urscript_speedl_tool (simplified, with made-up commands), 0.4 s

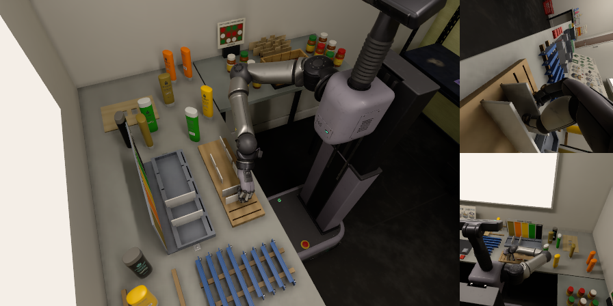R 52 924 499, -36 92 -14, 37 0 -93, 14, tips 12 26 104, 20 53 105, 6 52 106, -9 34 55. Base. Camera 955, 1 80 60, 100 -1 0

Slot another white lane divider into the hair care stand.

speedl(in_tool([0.001, -0.001, 0.000, 0.00, 0.00, 0.00]), a=5)
rq_move(232)
set_thumb([0.000, 0.008, -0.001])
set_index([0.000, -0.008, 0.000])
set_middle([0.000, -0.014, -0.002])
set_ring([0.000, 0.000, 0.000])
set_base([0.000, 0.000, 0.000])
